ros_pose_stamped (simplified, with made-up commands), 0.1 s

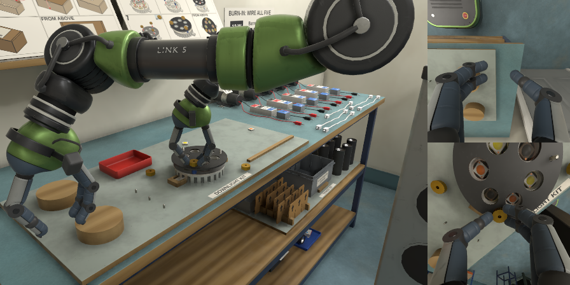R 393 46 77, -1 -1 -100, -69 -72 1, 16, tips 0 -18 145, 12 15 146, -12 16 146. L 316 413 132, 0 0 -100, 8 100 0, 36, tips 0 27 145, 12 -26 147, -12 -26 146. Base. Camera -129 582 425, 60 -70 -38, -76 -65 0
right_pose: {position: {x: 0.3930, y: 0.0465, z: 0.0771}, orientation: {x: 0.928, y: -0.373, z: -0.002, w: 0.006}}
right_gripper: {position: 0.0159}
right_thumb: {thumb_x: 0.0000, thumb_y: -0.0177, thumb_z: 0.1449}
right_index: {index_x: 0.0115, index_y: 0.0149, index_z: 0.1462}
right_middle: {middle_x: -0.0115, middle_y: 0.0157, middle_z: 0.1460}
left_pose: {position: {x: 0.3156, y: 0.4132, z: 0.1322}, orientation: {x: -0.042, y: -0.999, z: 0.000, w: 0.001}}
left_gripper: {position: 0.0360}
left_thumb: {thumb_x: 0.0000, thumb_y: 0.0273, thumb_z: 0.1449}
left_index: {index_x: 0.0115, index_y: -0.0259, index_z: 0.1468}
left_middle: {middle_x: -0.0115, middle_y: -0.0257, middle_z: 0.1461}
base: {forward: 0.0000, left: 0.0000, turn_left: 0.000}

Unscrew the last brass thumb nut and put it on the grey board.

right_pose: {position: {x: 0.3920, y: 0.0464, z: 0.0786}, orientation: {x: 0.937, y: -0.349, z: -0.002, w: 0.007}}
right_gripper: {position: 0.0011}
right_thumb: {thumb_x: 0.0000, thumb_y: -0.0098, thumb_z: 0.1423}
right_index: {index_x: 0.0115, index_y: 0.0081, index_z: 0.1433}
right_middle: {middle_x: -0.0115, middle_y: 0.0096, middle_z: 0.1436}
left_pose: {position: {x: 0.3153, y: 0.4133, z: 0.1322}, orientation: {x: -0.042, y: -0.999, z: 0.001, w: 0.001}}
left_gripper: {position: 0.0359}
left_index: {index_x: 0.0115, index_y: -0.0260, index_z: 0.1467}
left_middle: {middle_x: -0.0115, middle_y: -0.0258, middle_z: 0.1461}
base: {forward: 0.0001, left: 0.0001, turn_left: 0.000}
